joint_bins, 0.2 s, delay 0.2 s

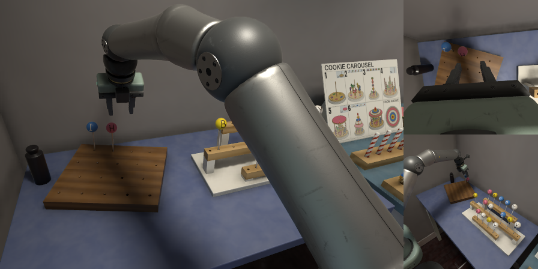R joints -22 45 -7 60 0 52 19, 748 212 198, 40 4 -92, -1 -100 -4, 45. Torso joints 532. Base. Camera 45 266 543, 78 -35 -52, -37 -93 6

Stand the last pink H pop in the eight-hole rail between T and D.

128 136 128 121 128 126 129 105 128 128 128 128
